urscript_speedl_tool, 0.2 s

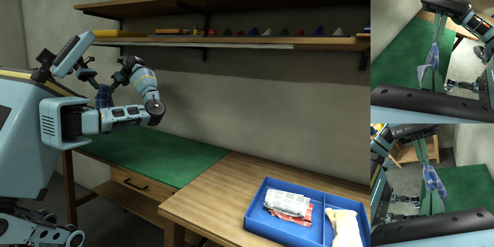R -394 183 1313, -67 68 28, 40 1 92, 2. L -491 183 1348, 68 68 -28, -39 1 -92, 2. Base. Camera 513, 1 27 96, 100 -5 0

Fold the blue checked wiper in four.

speedl(in_tool([0.076, -0.059, 0.113, -0.41, -0.21, 0.41]), a=5) # right
rq_move(255) # right
speedl(in_tool([-0.101, -0.002, -0.075, -0.39, -0.18, 0.44]), a=5) # left
rq_move(255) # left
set_base([0.000, 0.000, 0.00])
